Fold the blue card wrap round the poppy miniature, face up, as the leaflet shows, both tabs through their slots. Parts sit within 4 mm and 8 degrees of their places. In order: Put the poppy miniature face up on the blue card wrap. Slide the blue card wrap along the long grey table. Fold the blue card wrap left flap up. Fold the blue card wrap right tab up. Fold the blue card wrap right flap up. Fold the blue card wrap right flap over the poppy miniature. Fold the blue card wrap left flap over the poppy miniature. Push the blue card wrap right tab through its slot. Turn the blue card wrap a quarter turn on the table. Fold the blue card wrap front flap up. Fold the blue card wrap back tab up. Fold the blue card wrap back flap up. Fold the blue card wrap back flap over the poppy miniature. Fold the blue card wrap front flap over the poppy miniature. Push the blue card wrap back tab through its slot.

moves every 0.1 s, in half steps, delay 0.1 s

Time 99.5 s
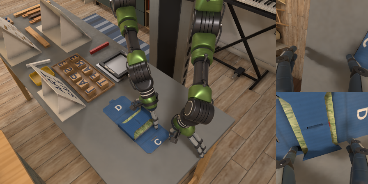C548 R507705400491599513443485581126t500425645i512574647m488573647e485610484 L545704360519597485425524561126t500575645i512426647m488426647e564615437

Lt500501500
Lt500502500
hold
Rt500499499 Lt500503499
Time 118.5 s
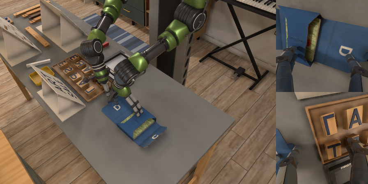C548 R452703442487597519445477580125t500432649i512574647m488573647e476620524 L486703409518597485425524561126t500573645i512426647m488426647e554618456

R496500500t500483492
R497498499t500483492
R500494496t500484492
R502492495 Lt500504499
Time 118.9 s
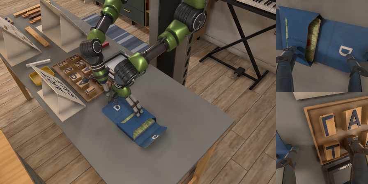C548 R451703443486597520443476579126t500427646i512574647m488573647e476620524 L486703409518597485425524561126t500574646i512426647m488426647e554618456

R504490494t500487493
R506488493
R506488493 Lt500504498
R508488493t500489495
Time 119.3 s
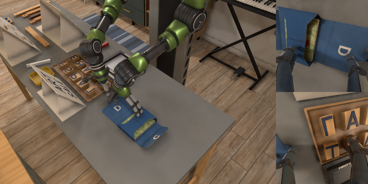C548 R451703443485597521443475579126t500423644i512574647m488573647e476620524 L486703409518597485424524561126t500575646i512426647m488426647e554618456

R507490491t500490495
R509492490
R509496490t500491495
R508498493 Lt500503498
